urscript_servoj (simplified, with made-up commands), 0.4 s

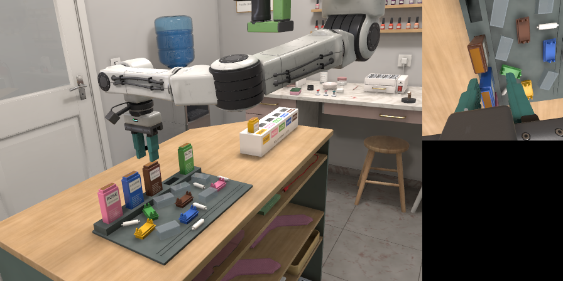R joints -94 82 89 81 -82 -89 85, 671 412 163, 0 -1 -100, -95 -30 0, 38. Torso joints 527. Base. Camera -157 830 531, 74 -58 -35, -63 -77 -6
servoj([-1.6363, 1.4301, 1.5601, 1.4186, -1.4368, -1.5591, 1.4846])
rq_move(151)
set_torso([0.527])
set_base([0.000, 0.000, 0.0000])

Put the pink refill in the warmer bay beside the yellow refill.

servoj([-1.5931, 1.4299, 1.5188, 1.0713, -1.4202, -1.5501, 1.7997])
